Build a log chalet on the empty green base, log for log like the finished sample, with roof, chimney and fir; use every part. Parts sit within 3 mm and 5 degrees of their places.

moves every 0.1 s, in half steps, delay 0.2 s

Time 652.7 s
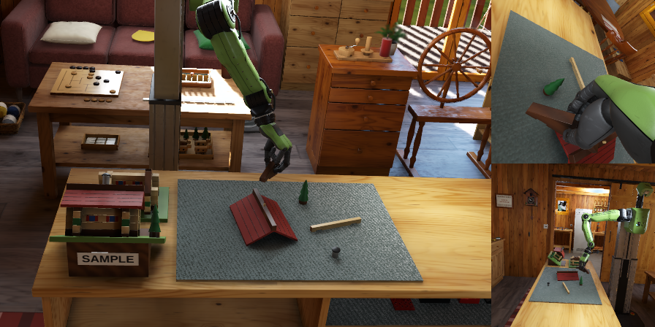C529 R539727657484598489587509452013t515532624i524560625m506561625r490543556e488616656

R500472500e500472500
R499482501e497484500
hold
hold
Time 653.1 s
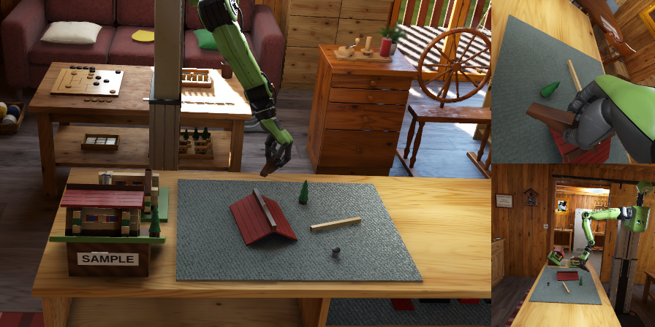C529 R539722657483598489587509452013t515532624i524560625m506561625r490543556e489611656

hold
hold
hold
B493500500
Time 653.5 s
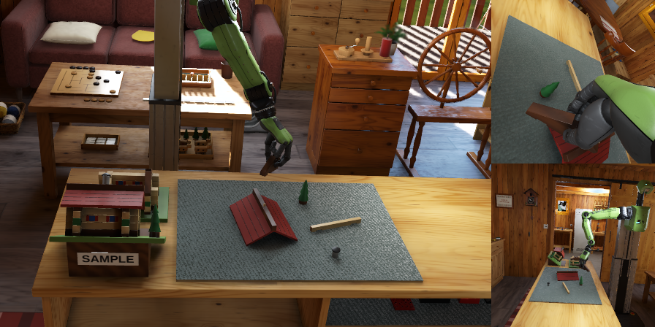C529 R539722657484598489587509452013t515532624i524560625m506561625r490543556e489610656

R500500500 B478500501
B463500502
B455500502
B457500501
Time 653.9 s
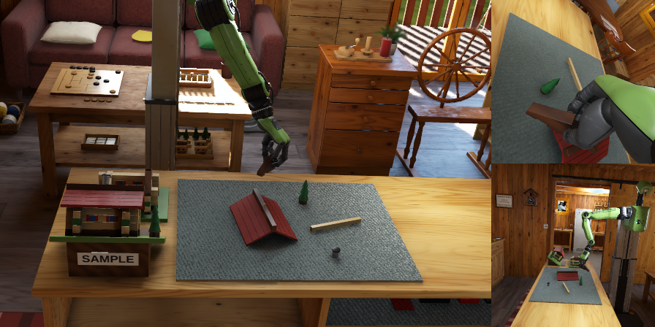C529 R535722657483598488587510452013t515532624i524560625m506561625r490543556e485610656

B468500501
B485500501
hold
hold
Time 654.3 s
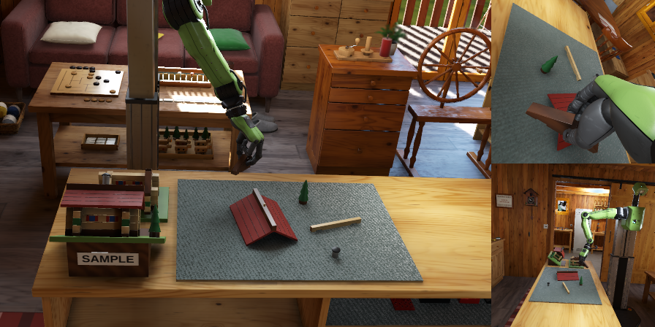C529 R516721656484598489588508452013t515532624i524560625m506561625r490543556e469610655

hold
hold
hold
hold
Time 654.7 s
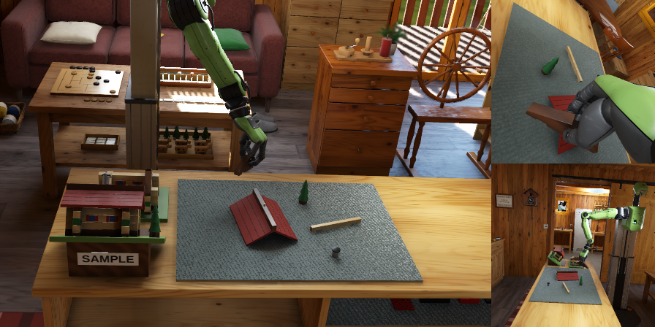C529 R519722656483598488588509453013t515532624i524560625m506561625r490543556e468610655

hold
hold
hold
hold
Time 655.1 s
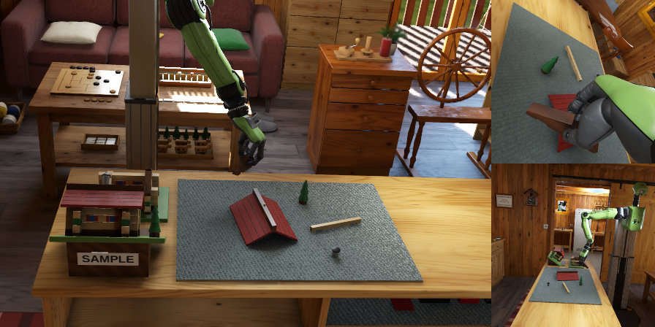C529 R519722656484598488588509453013t515532624i524560625m506561625r490543556e468610654

R491512487504494502500
R484526474508486503500
R474534462513480505500
R463534456515476505500
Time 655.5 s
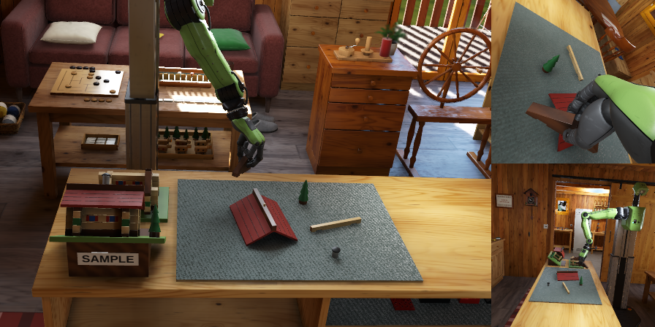C529 R517723654483598490589511455013t515532624i524560625m506561625r490543556e468611655

R446534446517470504500
R432528443520466501500
R419520444520464498500
R410506449520464495500
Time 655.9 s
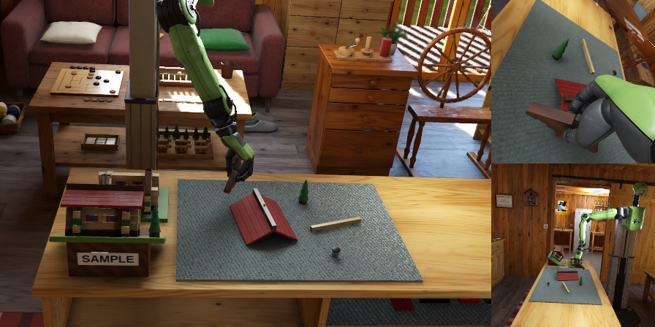C529 R508731644481598497595518475013t515532624i524560625m506561625r490543556e461614656

R400494455519466491500
R391482464519466488500
R381470473518466484500
R379456483516468482500
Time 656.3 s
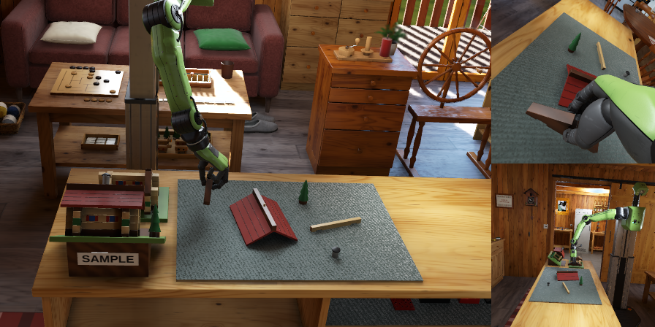C529 R489732634485599507599515503013t515532624i524560625m506561625r490543556e453618658

R377448493514470479500
R381440503512472478500
R385434513510476478500
R391430520510478478500
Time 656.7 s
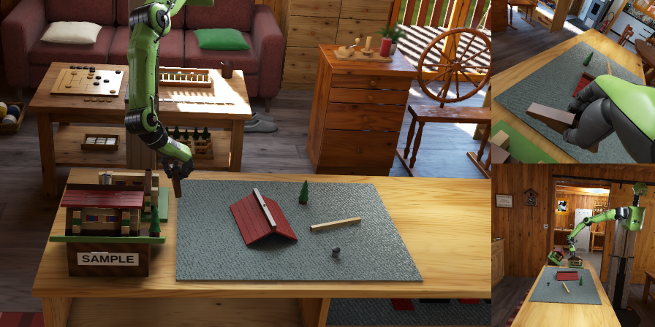C529 R467724631495599514597502524013t515532624i524560625m506561625r490543556e443623662

R394428529508480476500
R398428533507482478500
R412436534505488482500
R431452531502494487500
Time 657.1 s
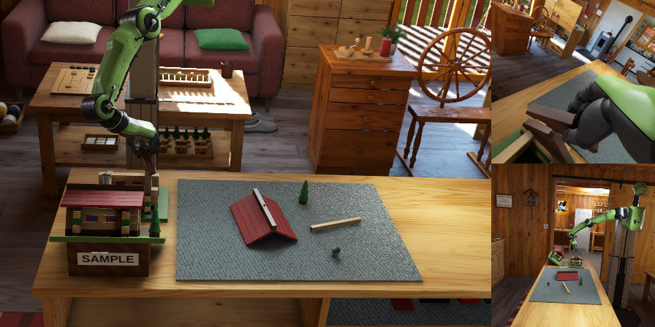C529 R441708635511597520590481540013t515532624i524560625m506561625r490543556e436627667

R450484516501508501500
R462516500502522517500
R458542487497534530500
R450554481491538532500
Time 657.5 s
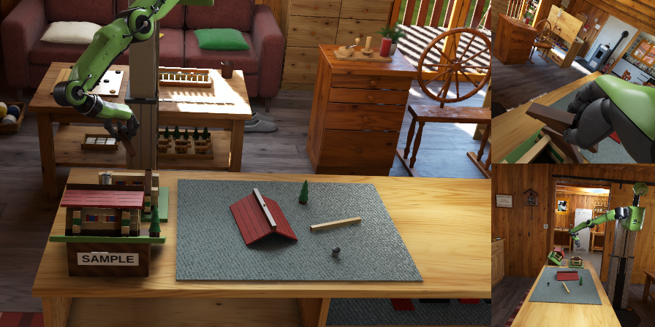C529 R427701640515597521589477539013t515532624i524560625m506561625r490543556e430630671

R454558485486530526500
R468560491484520518500
R489562499485514508500
R504560504487512501500
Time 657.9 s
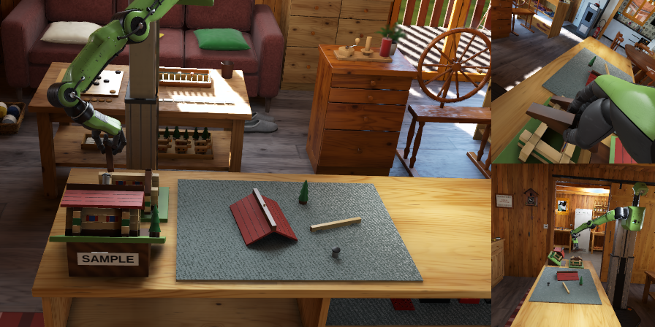C529 R418711637501599515598496520013t515532624i524560625m506561625r490543556e427632674

R503552500487512501500
R496542496488510505500
R494532497491506508500
R497526500495502507500
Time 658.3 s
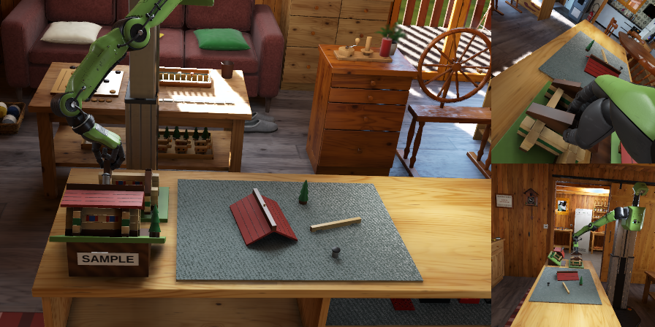C529 R417724636498600504600501509013t515532624i524560625m506561625r490543556e427638678

R500514500
R500504500499500501500
hold
hold
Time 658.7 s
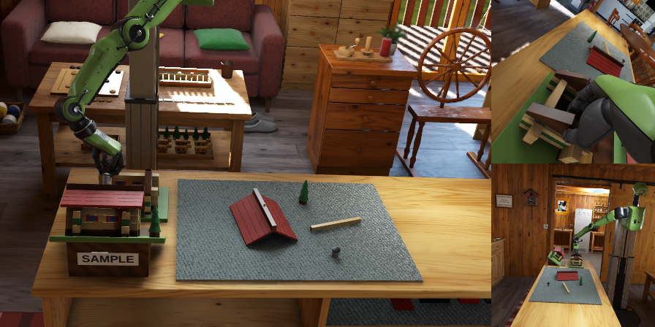C529 R416729636495600501600505507013t515532624i524560625m506561625r490543556e426639679

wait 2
R501500501500498500500
R501506501499498501500
R501510501
R501510501499500501500
R501510501499500501500
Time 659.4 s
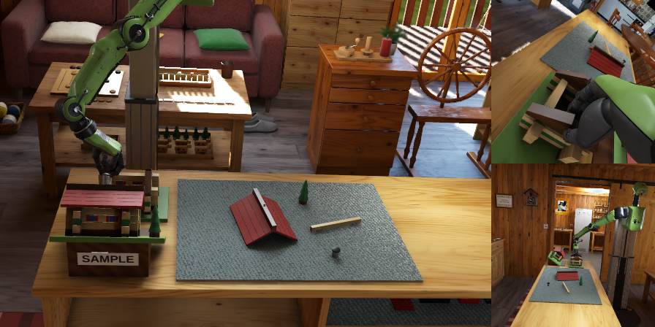C529 R416729636494600500600506508013t515532624i524560625m506561625r490543556e426639679

R503510500497500503500
R501508499
R501504499
Rt501514496i498494498
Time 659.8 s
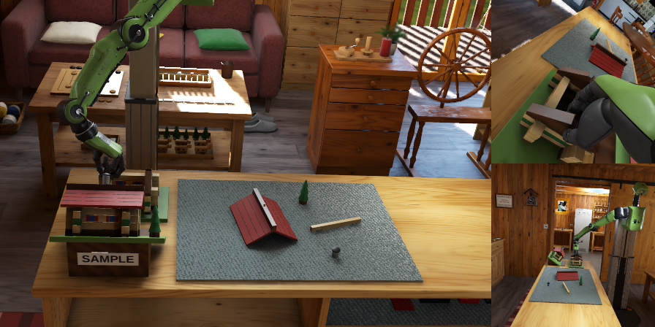C529 R417731636493600499599507508013t515532624i524560625m506561625r490543556e426639679

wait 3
Rt501507498i500497499m500497499
R500502500500502500500t501500500i501500500m500499500
Rt500498500i500502500m500502500
Rt500497500i500503500m500503500
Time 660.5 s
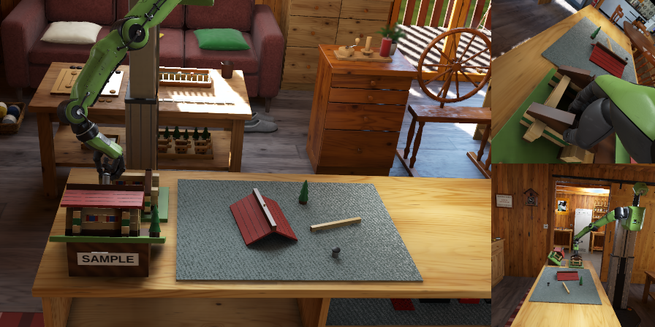C529 R417732636492600498599508508014t514532624i523561625m506561625r490543556e426639679

Rt500497500i499504500m500504500
Rt500498500i500502500
Ri500501500r500499503
Ri500501500r500499505
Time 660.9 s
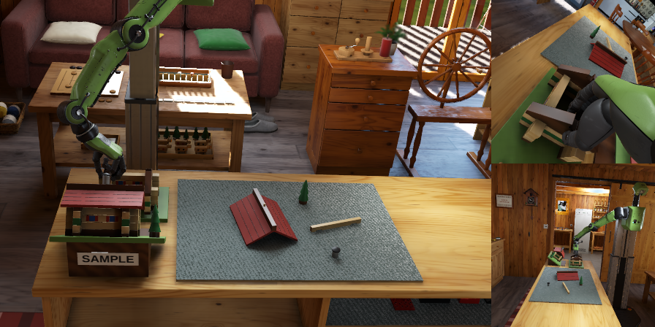C529 R417732636493600498599508507021t515528624i523564625m506564625r490543556e426639679

R500492500501500499500t500497500i500503500m500503500r500499505
R499478499504500496500r500499506
R499464496507498493500t501501500i501499500m500499500r500499505
R500454494508498490500r500499505
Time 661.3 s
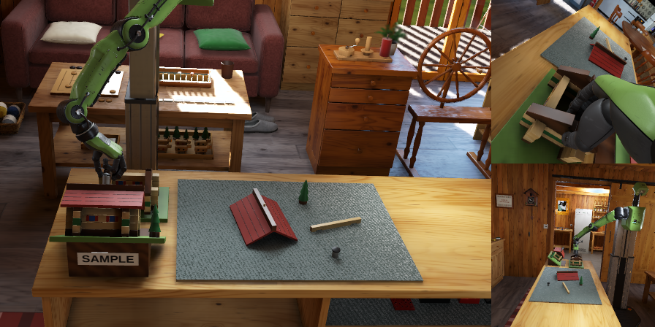C529 R417731636493600499600507507025t514527624i523566625m506567625r490542561e426639679

R514452482513502496500i500498500
R540460464520512507500r500500501
R553470457521518514500t500501500
R547482465516518512500
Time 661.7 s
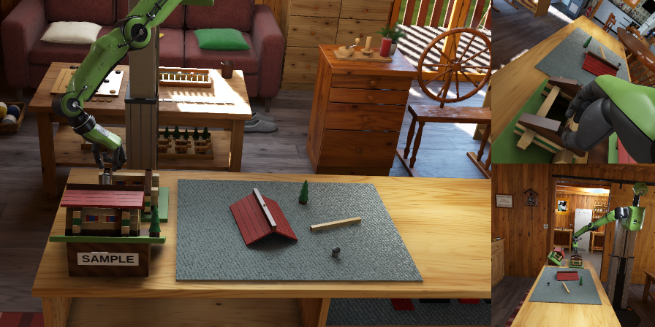C529 R418722634496600507600503506022t515528624i524565625m506565625r490540566e428638677

R529488479510512508500
R512494492
R501498499
R500500500500500500500
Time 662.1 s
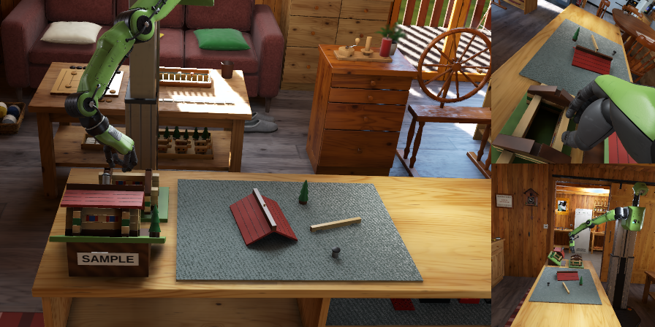C529 R427718628490598518599511497021t515529624i523565625m506565625r490540566e431630671

hold
hold
B502500500
B508500500
